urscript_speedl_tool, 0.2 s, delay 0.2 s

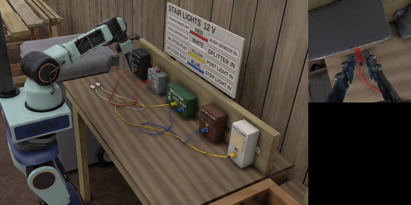R -92 870 1860, 29 94 16, 47 1 -88, 28. Base. Camera 1778, 2 51 86, 100 -3 0

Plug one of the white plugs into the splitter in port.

speedl(in_tool([-0.098, 0.001, -0.097, 0.29, 0.02, -0.86]), a=5)
rq_move(204)
set_base([0.000, 0.000, 0.00])
